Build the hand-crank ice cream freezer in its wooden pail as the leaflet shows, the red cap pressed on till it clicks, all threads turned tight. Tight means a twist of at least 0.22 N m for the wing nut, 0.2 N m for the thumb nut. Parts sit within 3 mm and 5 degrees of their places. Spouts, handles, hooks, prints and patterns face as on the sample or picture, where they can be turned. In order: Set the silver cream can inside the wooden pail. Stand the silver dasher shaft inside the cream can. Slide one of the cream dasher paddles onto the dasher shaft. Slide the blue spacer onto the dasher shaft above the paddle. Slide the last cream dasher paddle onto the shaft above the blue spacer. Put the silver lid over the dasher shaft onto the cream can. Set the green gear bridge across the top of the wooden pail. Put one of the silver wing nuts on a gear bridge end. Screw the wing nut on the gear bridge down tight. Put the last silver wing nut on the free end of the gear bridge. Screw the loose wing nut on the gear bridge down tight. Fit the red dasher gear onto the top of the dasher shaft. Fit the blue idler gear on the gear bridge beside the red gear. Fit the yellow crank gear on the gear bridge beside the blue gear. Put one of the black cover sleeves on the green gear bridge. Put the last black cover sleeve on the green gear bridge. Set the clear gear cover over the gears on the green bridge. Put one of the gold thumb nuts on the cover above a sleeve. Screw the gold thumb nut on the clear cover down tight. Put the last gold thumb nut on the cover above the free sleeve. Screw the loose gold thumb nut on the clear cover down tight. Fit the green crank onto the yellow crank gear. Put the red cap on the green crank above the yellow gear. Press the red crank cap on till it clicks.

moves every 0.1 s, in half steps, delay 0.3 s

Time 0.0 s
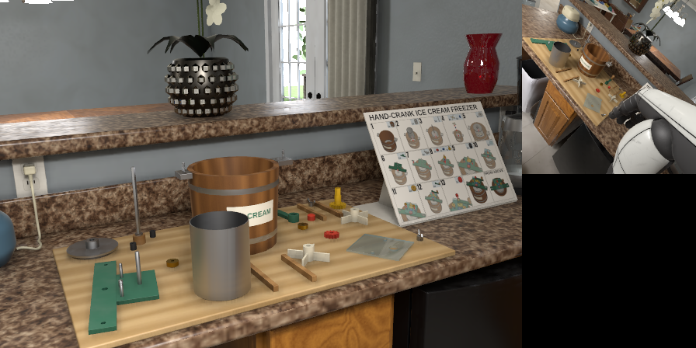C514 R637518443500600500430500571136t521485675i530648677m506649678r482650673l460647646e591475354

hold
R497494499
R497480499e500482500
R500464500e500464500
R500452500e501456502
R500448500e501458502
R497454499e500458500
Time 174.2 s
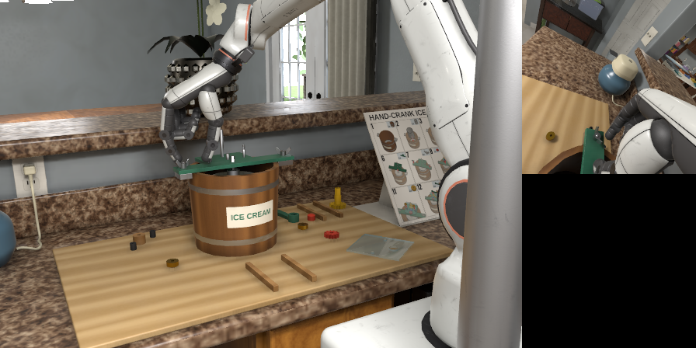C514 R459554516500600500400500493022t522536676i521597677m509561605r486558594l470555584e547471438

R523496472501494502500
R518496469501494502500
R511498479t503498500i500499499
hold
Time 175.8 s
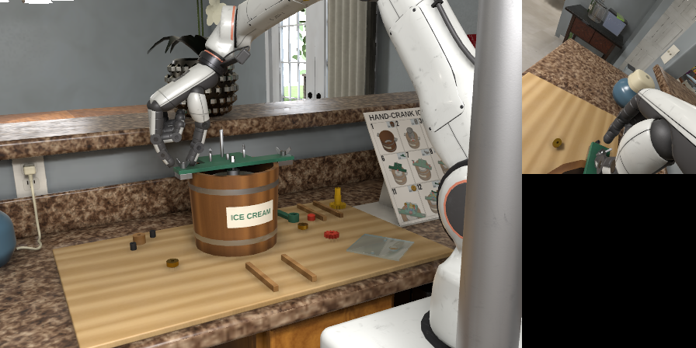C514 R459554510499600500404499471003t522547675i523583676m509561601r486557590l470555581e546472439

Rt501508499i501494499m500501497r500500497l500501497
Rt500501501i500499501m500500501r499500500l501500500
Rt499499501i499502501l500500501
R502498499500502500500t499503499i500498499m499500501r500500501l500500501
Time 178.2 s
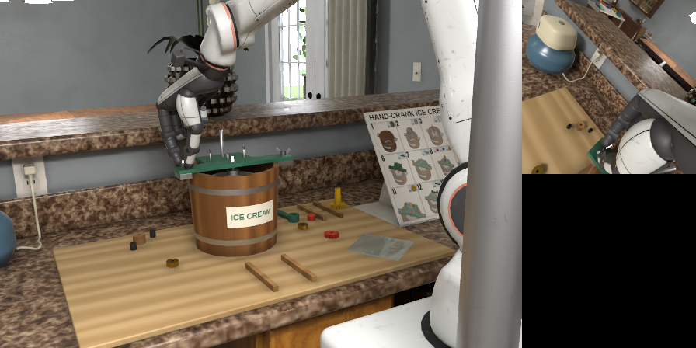C514 R460554510499600500435500576000t520551675i523580677m509564589r486561579l469559572e555461417

R504500499502538499500t504505499i501495498
R504500499500536500500
R504500499499538498500t505504499i500496499
R502500499501538497500i500496499
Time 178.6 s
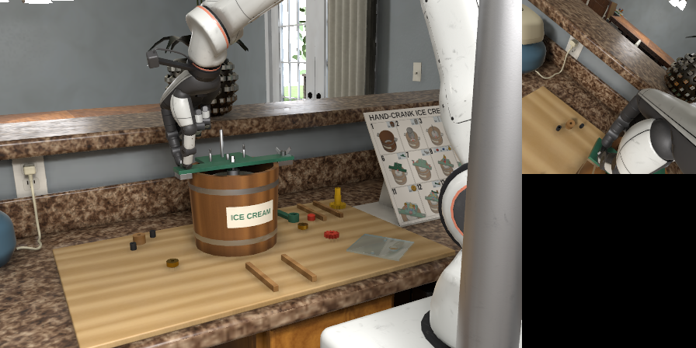C514 R460554510499600500455500589000t519551676i524580677m509564589r486561579l469559572e554461416

R501500497501538497500
R503500497499538498500i500497499
R504500499499538498500
R502500499499538498500t504504500i500495499m500500501r500501500
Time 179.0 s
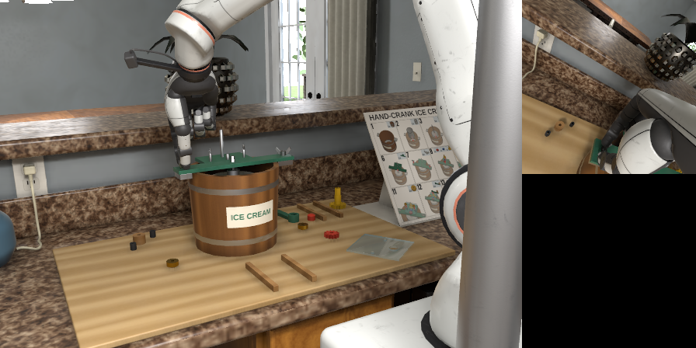C514 R460554510499600500482500598001t518550676i524580677m509564589r486561579l469559572e550462416

R502500499500538500500i500496499
R504500499500538500500r500500501l501500501
R503502497499536498500t506505499i499498499m500500502l501499501
R503502497499538498500t506503499i499499499m500499504r500499503l501499503
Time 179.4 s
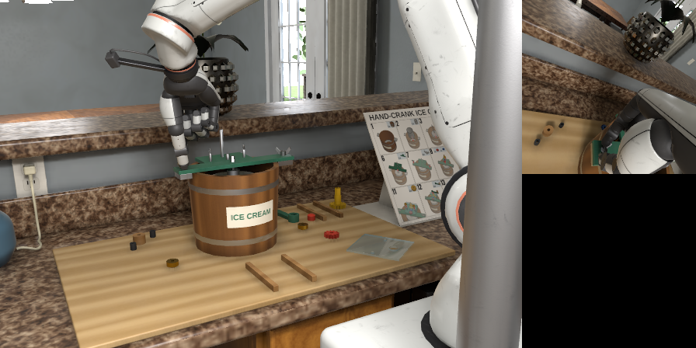C514 R459554510499600500514500599001t515549676i524580678m509564589r486561580l469559572e544465418

R504500499499538498500t507502500i499500500m500499505r500499504l501498504
R506500498499538498500m500499506r500498505l501498504
R506500498499538498500t508504500i499498499l501499503
R506502498497536499500t508503500
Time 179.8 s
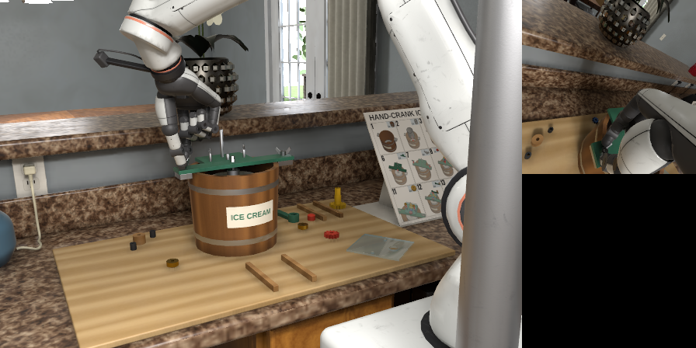C514 R459554510499600501540500592001t513549676i523581678m509563594r486560584l470558576e537468421

R506502498497524499500i499499499
Ri499499500m500500501r500500501l500500501
R505500496t510504500i500497500
Rt510506499i500496499m500500498r500501498l500500499
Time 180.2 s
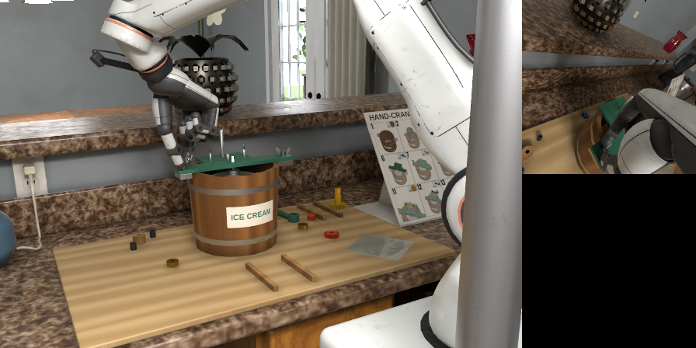C514 R459554511499600500557500582001t512549675i523581677m509562597r486558586l470557578e531472424

R504498499500500500500t510505500i500497499m500500497l501501497
Ri499497499r500501497
Rm500500498
hold
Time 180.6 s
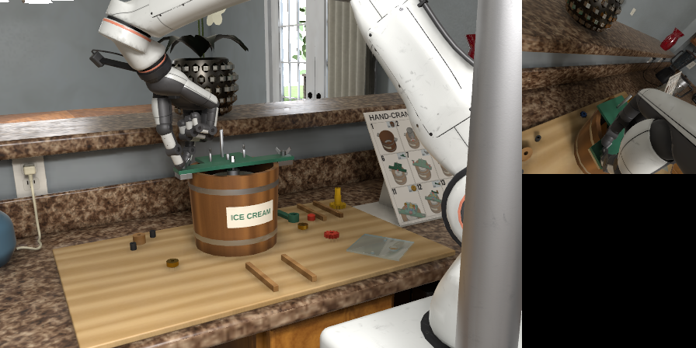C514 R459554511499600500557500582001t512550676i524581678m509562595r486559585l470557577e531472424

R504498499500500500500
hold
hold
hold
hold
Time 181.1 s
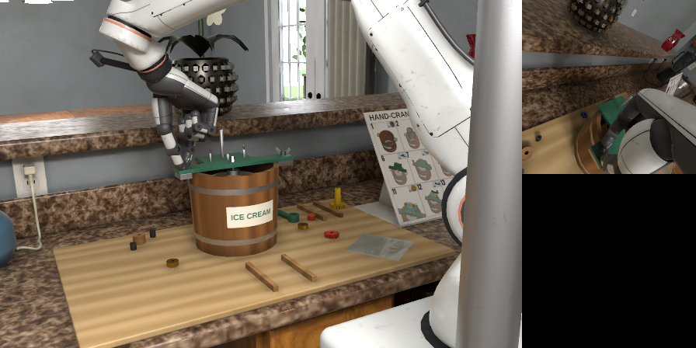C514 R459554511499600500556500583001t512550676i523581678m509562594r486559584l470558576e532472424

R506500498499498498500t510503500i500499499m500500501r499500500l500500501
R505500496499490498500t510495501i499507500m500499504r500498504l501498503
R507500495500478500500t509488501i498514501m499499507r500497506l501498506
R507500497500470500500t508486501i498515501r500497506l500499505
R507498497500474500500t507488501i497515501r500498504l500500504
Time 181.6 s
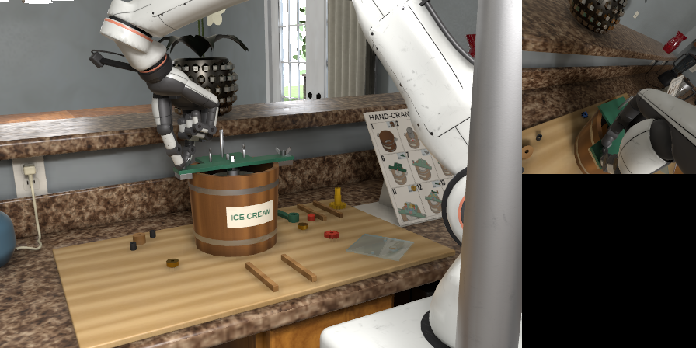C514 R459554510500600500550500586003t514548676i524583677m509562597r486558586l470556578e532471424

R504498499501482502500t502495500i498511500m500500503r500500503
R502498499501490502500t500499500m500500503l500500502
Ri499500500m500500503r500501502l500500502
Rt499501500i500496500m500501502
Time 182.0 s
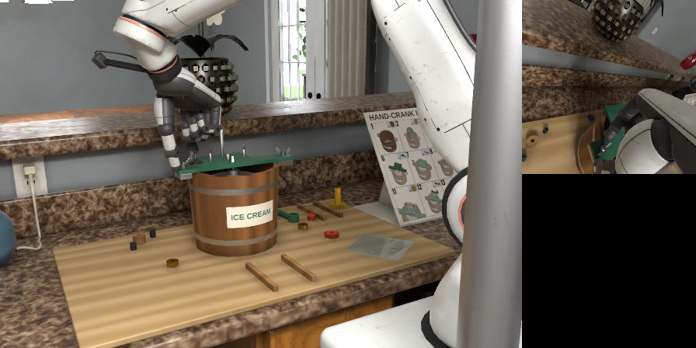C514 R460554510500600500534500594025t522535677i521600678m509561602r486556592l470556583e538468421

hold
hold
Rm500500501
R504496499
